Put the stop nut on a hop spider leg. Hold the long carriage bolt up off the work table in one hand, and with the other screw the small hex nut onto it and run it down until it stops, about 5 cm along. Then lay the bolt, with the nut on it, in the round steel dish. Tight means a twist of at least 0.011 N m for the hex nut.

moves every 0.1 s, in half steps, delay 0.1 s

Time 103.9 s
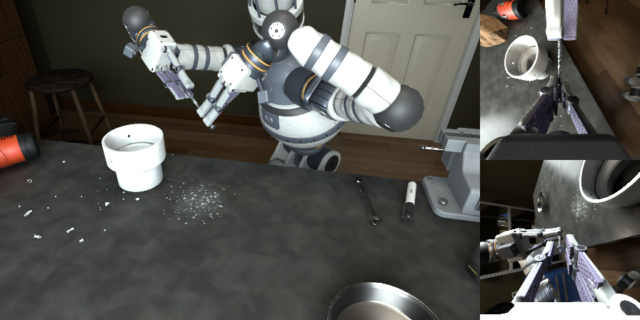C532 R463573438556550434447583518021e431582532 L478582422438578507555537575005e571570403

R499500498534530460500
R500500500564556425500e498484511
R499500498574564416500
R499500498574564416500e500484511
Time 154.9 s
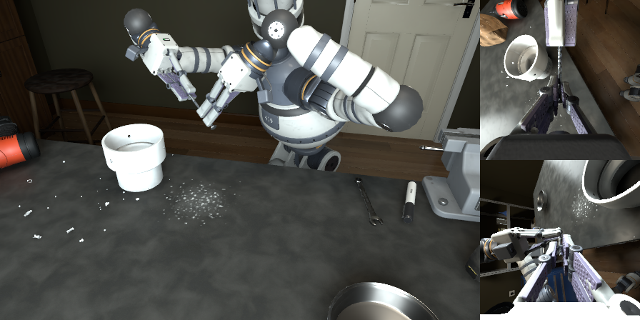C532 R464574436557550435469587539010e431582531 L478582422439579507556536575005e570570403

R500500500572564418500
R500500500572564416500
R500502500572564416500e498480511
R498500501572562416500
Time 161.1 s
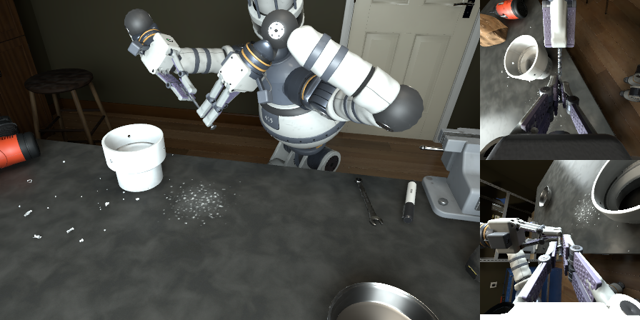C532 R465574436557550435452585523010e431582531 L478582422439579507555536575005e570570403

R498498501572564416500
R500500500572564416500e498484511
R500500500574564416500
R500500500572562416500
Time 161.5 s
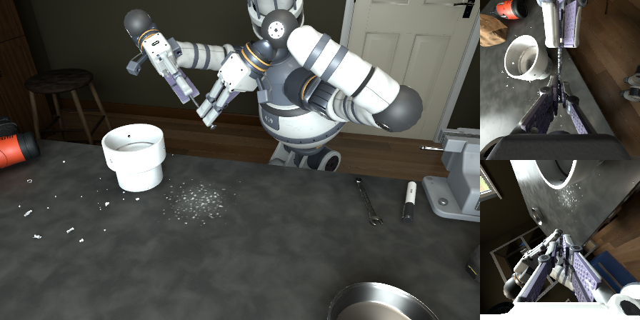C532 R464574436557550434523567570010e431578533 L478582422439579507555536575005e570570403

R498500501572564416500
R498502501574564416500e501478508
R498500501574564416500
R500500500572564416500
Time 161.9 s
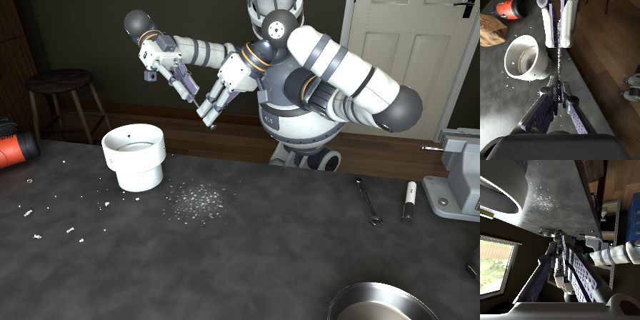C532 R464574436557549434576499565010e431573536 L478582422439579507555536575005e570570403

R500500500572564416500
R500500500574562416500e507474506
R500500500574562416500
R500500500572562418500
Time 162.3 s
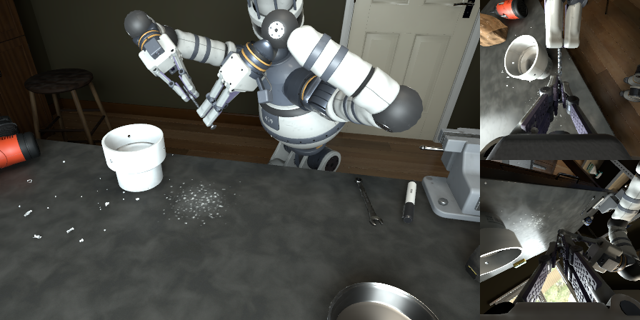C532 R464574436557549434572432512010e432568538 L478582422439579507555536575005e570570403

R501502502572564418500e508472510
R501500502574564416500
R500500500572564416500
R500500500572562418500
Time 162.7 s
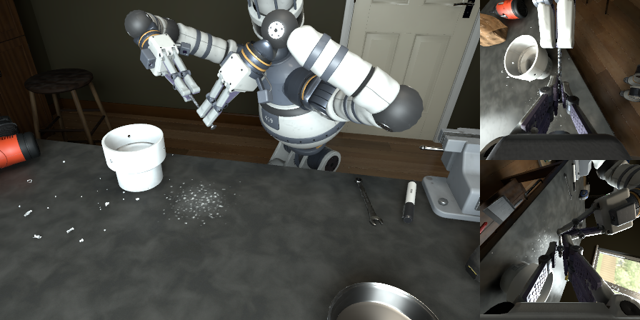C532 R465574436557549434515415450010e434562540 L478582422439579507555536575005e570570403

R500500500572564418500
R500500500574564416500e513476506
R501498502572564416500
R500498500572564416500
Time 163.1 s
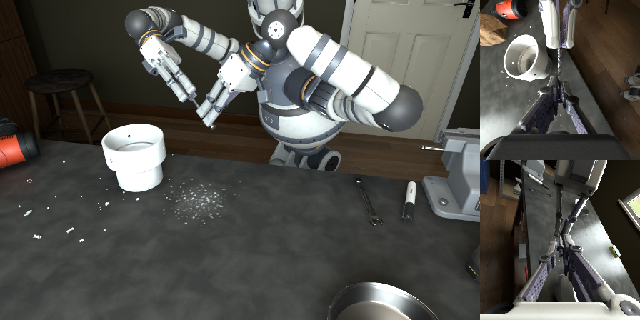C532 R465574436557550434454453425010e437557541 L478582422439579507555536575005e570570403

R502498499574564418500e520472501
R502500499572562418510
R500500500572562418500
R500500500567560422500
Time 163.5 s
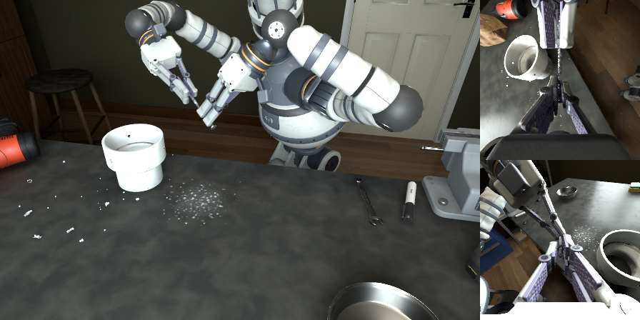C532 R465574436557550434418536456010e442550541 L478582422439579507555536575005e570570403

R500498500544538450500
R500500500518516479500
R498500501505504496500
hold
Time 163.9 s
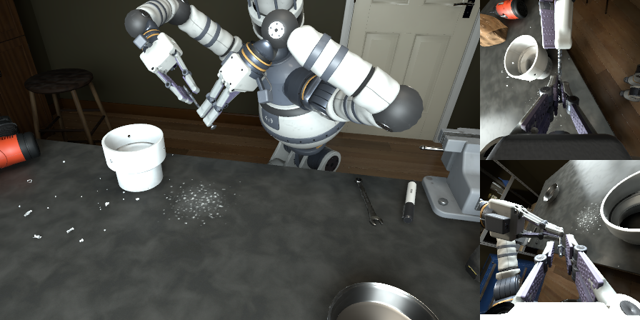C532 R465574436557549434427567487020e444548541 L478582422439579507555536575005e570570403

hold
hold
hold
R502500499470474534500
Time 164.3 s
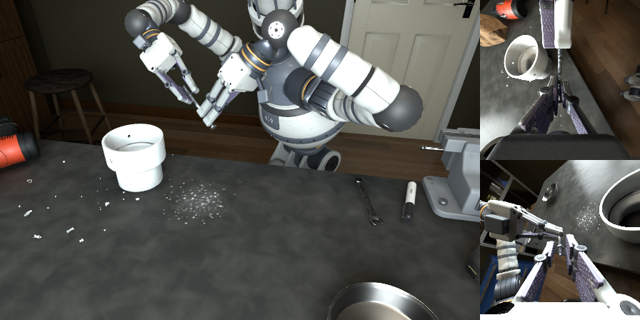C532 R465574436557550435427567488020e444547541 L478582422439579507555536575005e570570403

R502500499443450566500
R500502500430438581500e473532501
R500502500428436582500
R498502501426436584500
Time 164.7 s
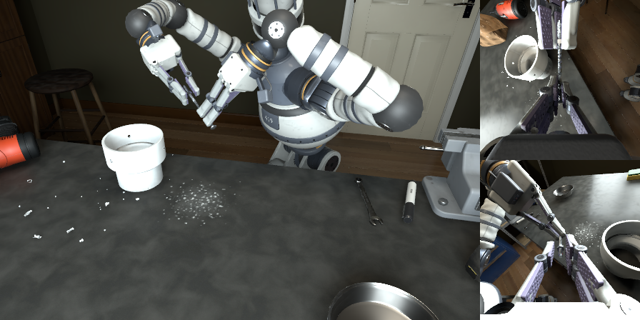C532 R465574436557550434419520445020e441551541 L478582422439579507555536575005e570570403

R498502501428438584500
R500500500428438584500
R500500500428436584500e482536496
R500500500428436584500
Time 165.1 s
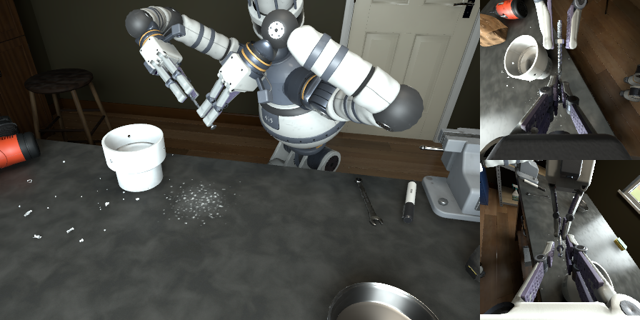C532 R465574436556550434469439427020e436559540 L478582422439579507555536575005e570570403

R497502499430436581500
R499500498428436584500
R500502500428436584500e488534490
R500500500426436584500
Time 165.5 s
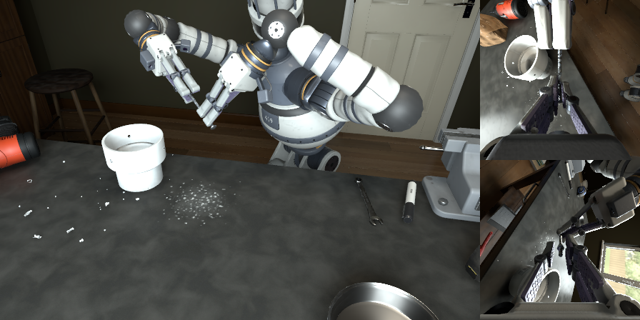C532 R465574436557550435540414468020e433565539 L478582422439579507555536575005e570570403

R499500498428436584500
R499500498428436584500
R500498500428436584500e493534488
R500498500426436584500
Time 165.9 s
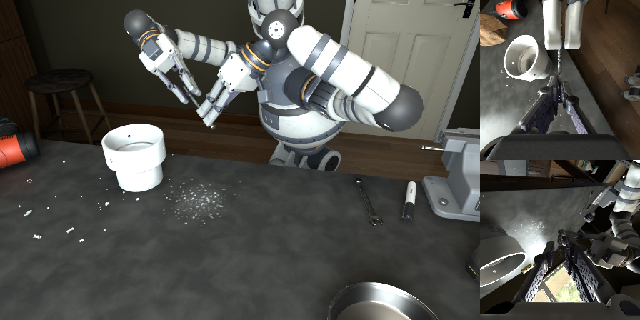C532 R464574436557550435581452534020e432571536 L478582422439579507555536575005e570570403

R499500498428438582500
R501500497428436584500
R502500499428436584500
R502498499428436584500e500522489
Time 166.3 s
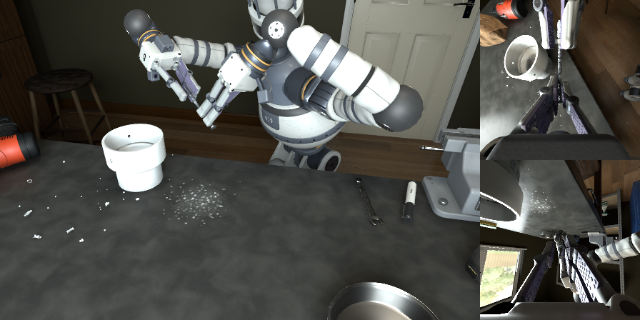C532 R464574436557550435568517572020e431575534 L478582422439579507555536575005e570570403

R500500500428436584500
R500500500428438582500e500528487
R503500501428436582500
R503500501428436584500
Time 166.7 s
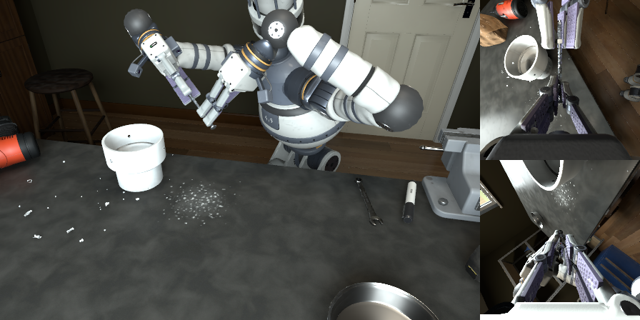C532 R465574436557550435498580560020e431581531 L478582422439579507555536575005e570570403

R502500499426436584480
R500500500426436584500e502520489
R500500500437446572500
R500500500483486519500
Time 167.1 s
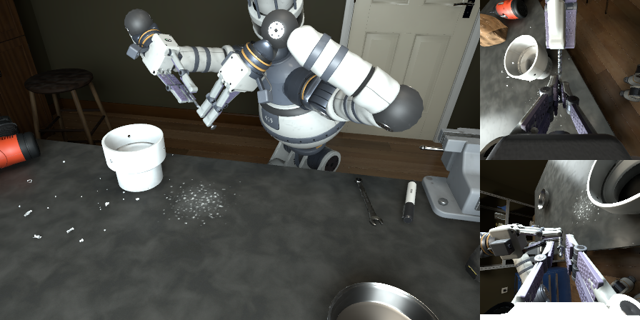C532 R465574436557550434436577504011e432584529 L478582422439579507555536575005e570570403

R500500500534532460500e499494503
R499500498564558425500
R499502498572564416500
R499500498573564414500
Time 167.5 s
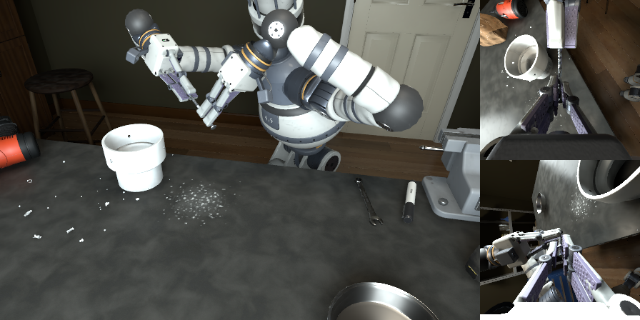C532 R465574436557550434477586545008e431582531 L478582422439579507555536575005e570570403

R500500500574564416500e499482509
R500500500572562416500
R500500500574564416500
R498500501574564416500
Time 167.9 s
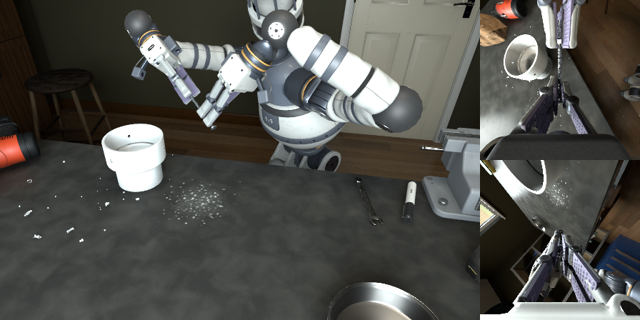C532 R465574436557549434547546575008e431578533 L478582422439579507555536575005e570570403

R500500500574564416500e502478510
R500502500572562416500
R500502500572564416500
R500502500574564416500
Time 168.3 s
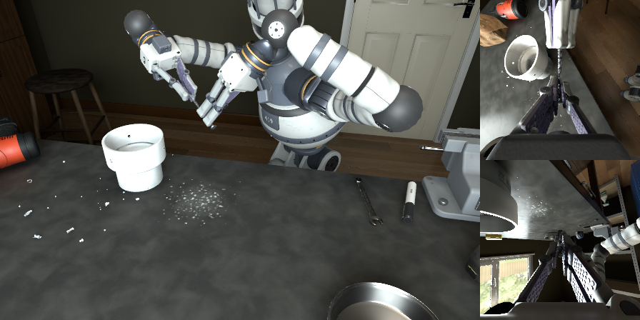C532 R464575436557549434582472550008e431573536 L478582422439579507555536575005e570570403

R500500500574564416500e505476507
R500500500572562416500
R500500500572564416500
R501500502572564416500
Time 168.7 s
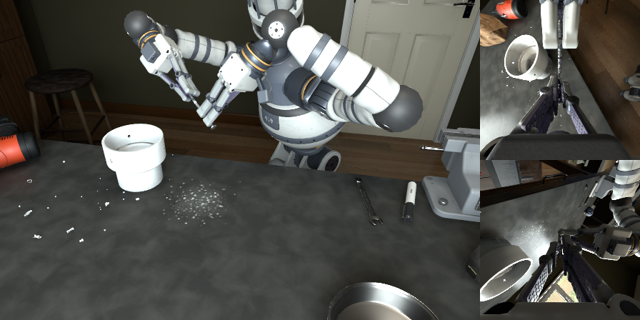C532 R464575436557549434562422496008e432569537 L478582422439579507555536575005e570570403

R503500501574564416500
R502500499574564416500e511472507
R502500499574562418500
R502498499572564416500
